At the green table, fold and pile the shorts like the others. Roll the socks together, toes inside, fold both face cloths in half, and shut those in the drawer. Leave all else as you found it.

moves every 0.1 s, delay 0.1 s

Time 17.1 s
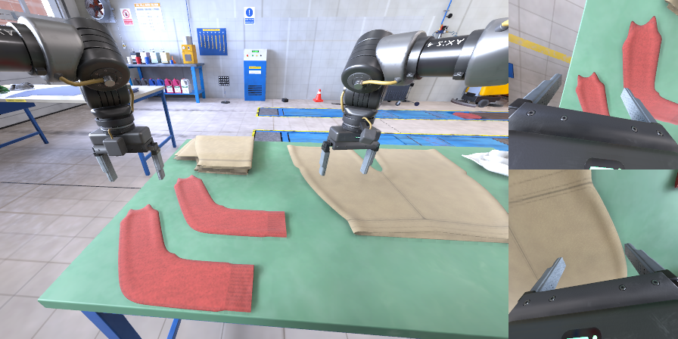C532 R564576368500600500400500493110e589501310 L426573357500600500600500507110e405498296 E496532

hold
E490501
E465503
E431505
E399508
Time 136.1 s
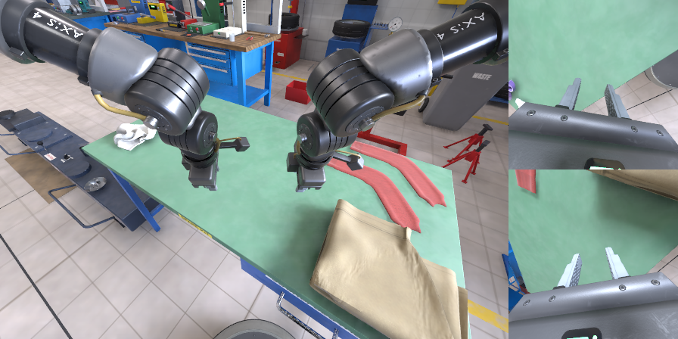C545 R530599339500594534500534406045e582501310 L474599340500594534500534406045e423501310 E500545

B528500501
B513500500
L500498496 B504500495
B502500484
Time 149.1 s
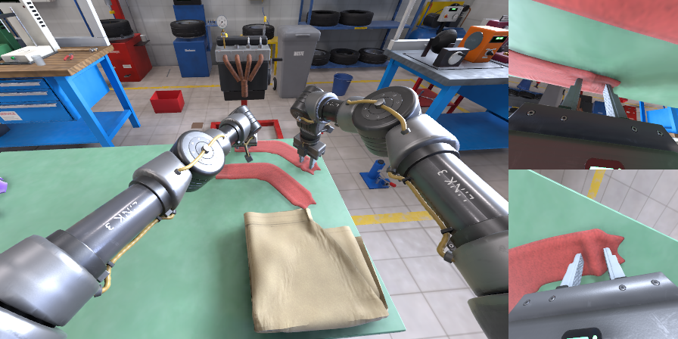C545 R554638396513599511565500424037e563551332 L488637424495579561400500492040e470569325 E500545

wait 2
R500502500500500499497 L500502500499500500495
Le499499500
L500501500500500500495e497497502
Le497498501
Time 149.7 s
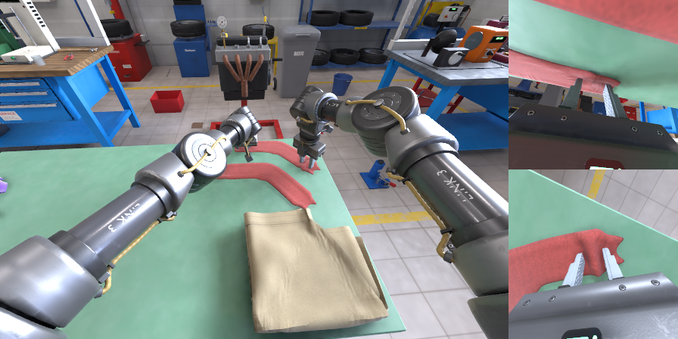C545 R554638396513598511565500424034e563551332 L488637424495580560400500492035e470569325 E500545

L500502500500500500497
hold
hold
hold
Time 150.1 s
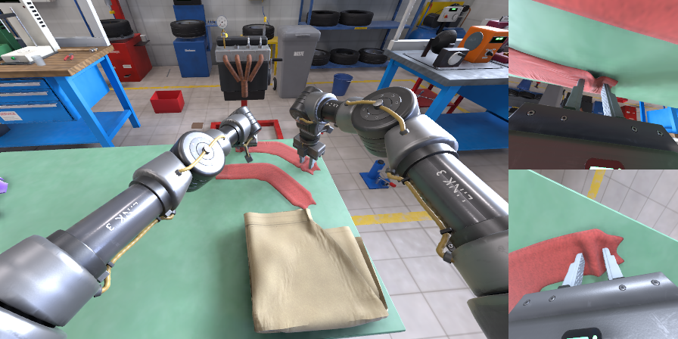C545 R554638396513598511565500424034e563551332 L488637424495579561400500492032e470569325 E500545

hold
hold
L500501500499500500503
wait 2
L500502500500500500497
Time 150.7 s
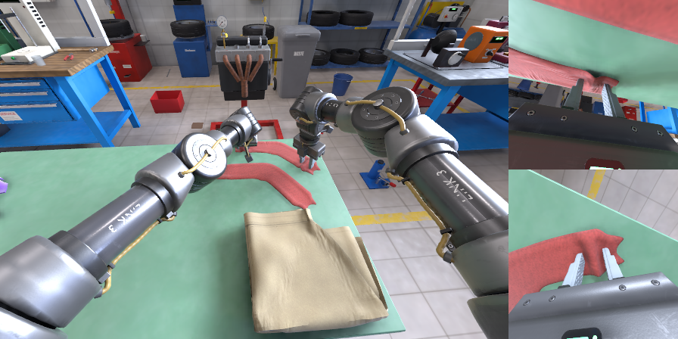C545 R554638396513598511565500424034e563551332 L488637424495580560400500492035e471570324 E500545

hold
hold
hold
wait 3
L500501500500500500503
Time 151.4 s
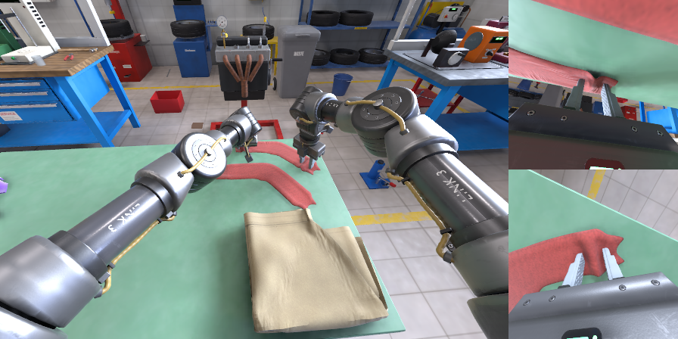C545 R554638396513598511565500424034e563551332 L488637424495580560400500492032e471570324 E500545

hold
hold
hold
L500502500500500500497
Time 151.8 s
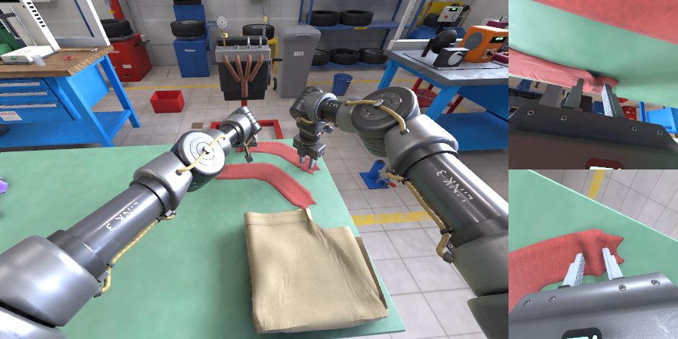C545 R554638396513598511565500424034e563551332 L488637424495580560400500492035e470569325 E500545

hold
hold
hold
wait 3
L500502500499500500503
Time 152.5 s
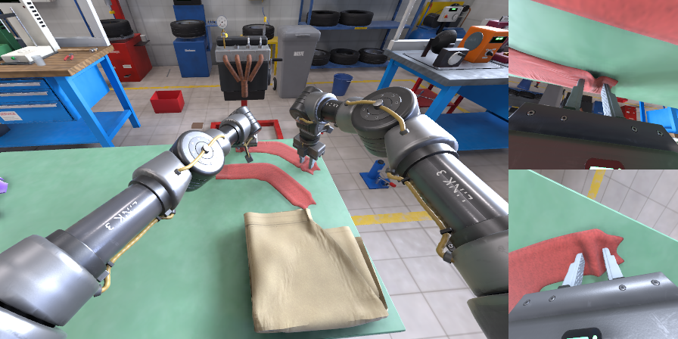C545 R554638396513598511565500424034e563551332 L488637424495579561400500492032e470569325 E500545

hold
hold
L499501500500500500497
hold
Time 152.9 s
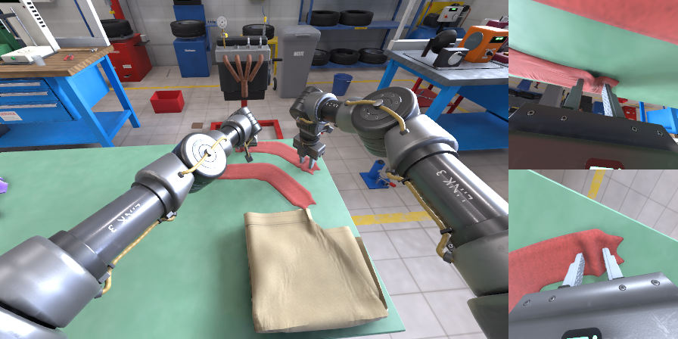C545 R554638396513598511565500424034e563551332 L488637424495580560400500492035e470569325 E500545

L500502500
L500502500500500500509
hold
hold
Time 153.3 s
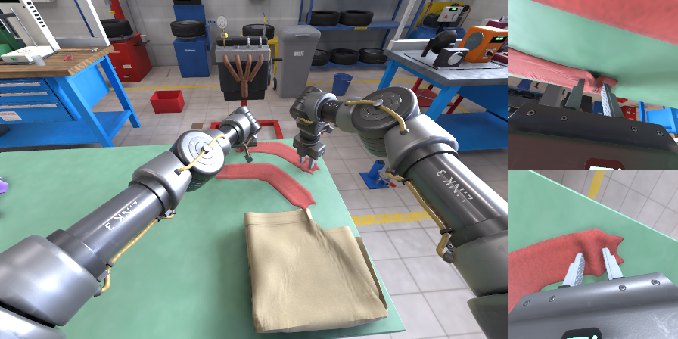C545 R554638396513598511565500424034e563551332 L488637424495579561400500492032e470569325 E500545

hold
hold
hold
hold
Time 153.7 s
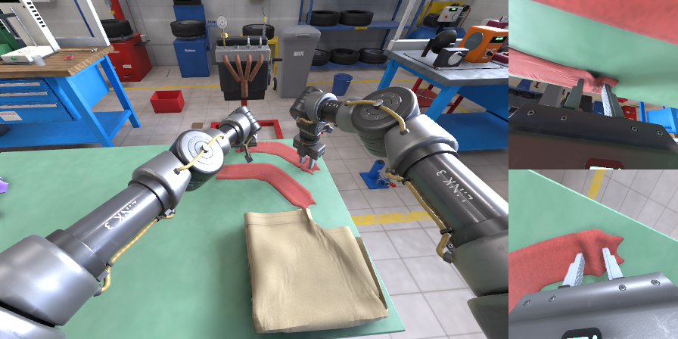C545 R554638396513598511565500424034e563551332 L488637424495579561400500492034e470569325 E500545

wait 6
R500502500500500500494 L500502500499500500495
hold
hold
hold
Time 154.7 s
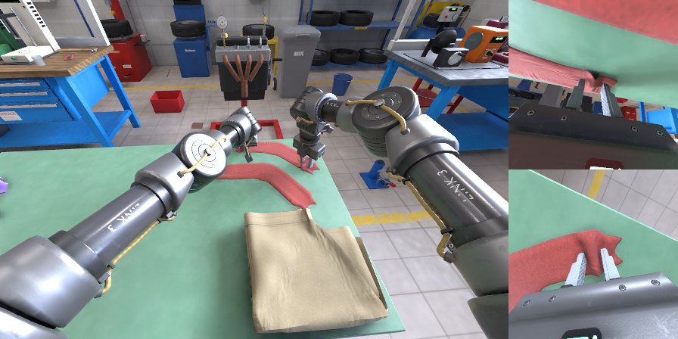C545 R554638396513598511565500424029e563551332 L488637424495580560400500492029e471570324 E500545

R500502500500500500495 L500501500500500500494
hold
hold
hold
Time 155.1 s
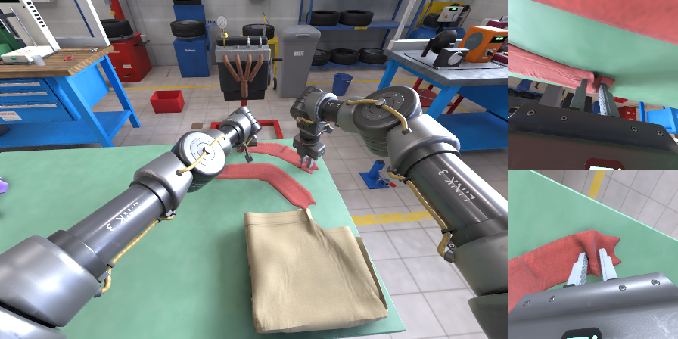C545 R554638396513598512565500424024e564551332 L488637424495580560400500492023e470569325 E500545

R501502500500500500494 L499502500500500500495
hold
hold
hold
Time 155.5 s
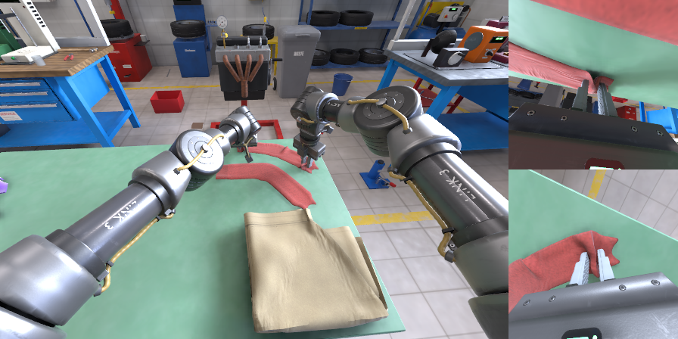C545 R554638396513598512565501424018e564551332 L488637424495579561400500492018e470569325 E500545

R501502500499500500491 L500502500499500500491
R501502500499500500491 L500502500499500500491e502502499
R500502500500501500495 L500501500500500500495e499500501
Le497499501
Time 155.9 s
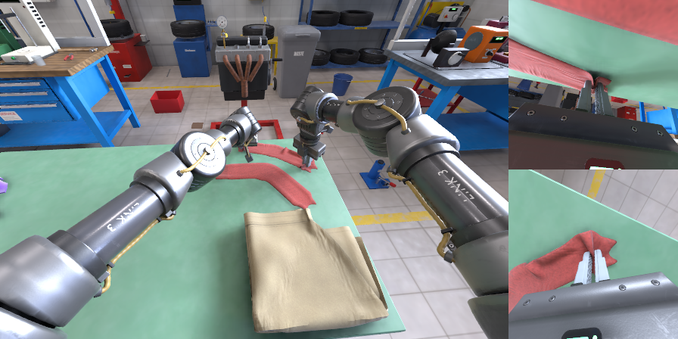C545 R554638396513599511565500424003e564551332 L489637424496580560400500493004e470569325 E500545

Le500501500
Le500501500
Le500501500
Le500500500
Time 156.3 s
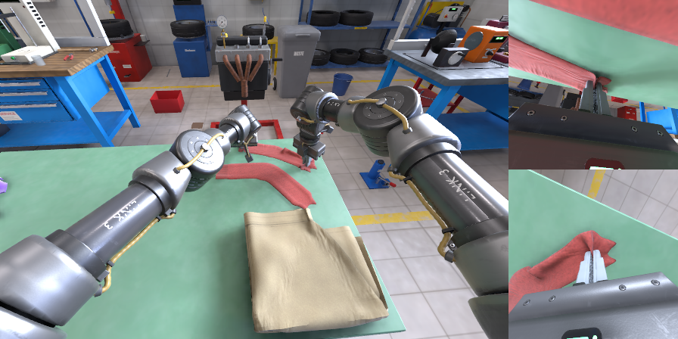C545 R554638396513599512564501424003e564551332 L489637424496580560400500492004e470569325 E500545

Le500500500
Le499500500
hold
hold
R500496501 L502495499
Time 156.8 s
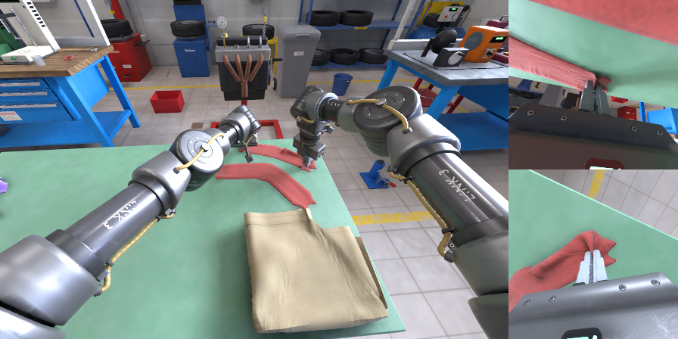C545 R554638396513599512564501424003e564551332 L489637424496580560400500492004e470569325 E500545

R498489502 L507488498e502491500
R497484502 L509484497500500500490e506492499
R497483501 L509483495e504492501
R497483501 L508484495e498488503
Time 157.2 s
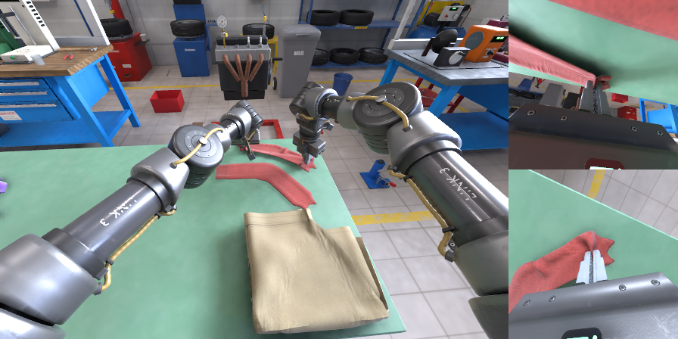C545 R553634396513599511564500424003e562548331 L491633422496580560400500492004e470565325 E500545

R496484501 L508484496e496485504
R496483499 L505484495e487481507
R497483496 L500482494
R498481494 L498480494
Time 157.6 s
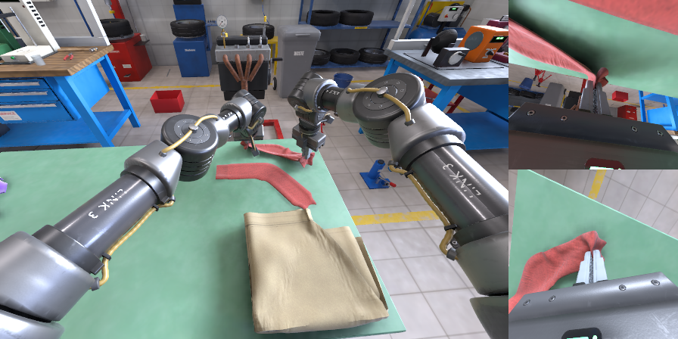C545 R551628396513599511564500424003e562543331 L494627420495580560400500492004e465558327 E500545

R498482493 L497482494
R498481494 L498482494
R498482495 L497482494
R498482495 L498481494
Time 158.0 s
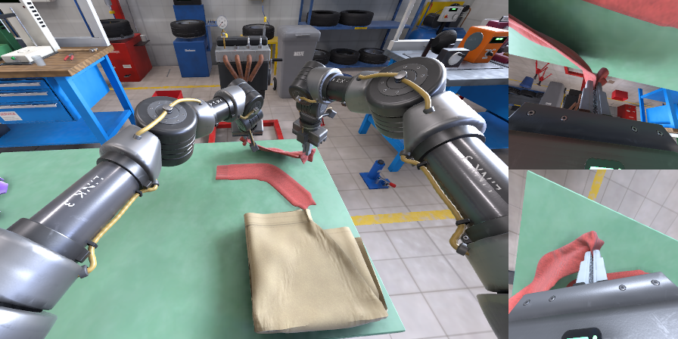C545 R551620394513598512564500424003e565537330 L493619418496580560400500493004e458551329 E500545

R497482494 L497482494
R497484492 L497484493
R496485491 L496485492
R496486491 L496486491
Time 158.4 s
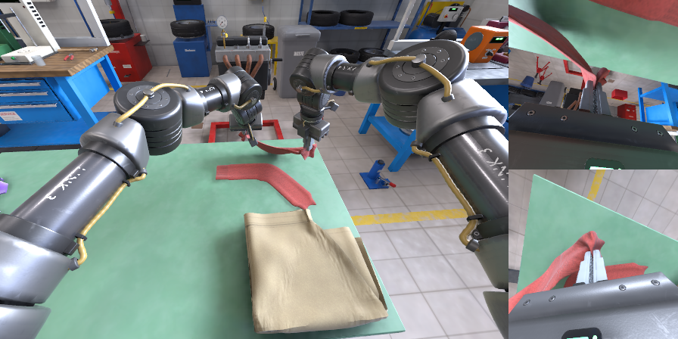C545 R549613391513598512564501424003e567532329 L492612416496580560400500492004e453546330 E500545

R496486491 L496486490
R496486490e502483494 L497486490
R496488490 L496487491e491487499
R496496490 L496497491
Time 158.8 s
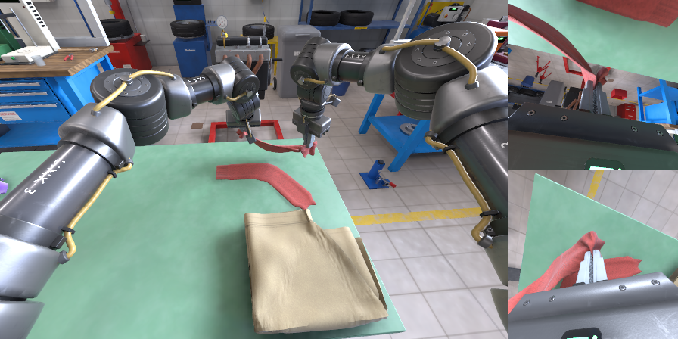C545 R548607388513598511564500423003e568525327 L490605412496580560400500492004e448540330 E500545

R496505491 L496505491
R497512492 L497513491
R497513492 L497514492
R496514490 L496514490
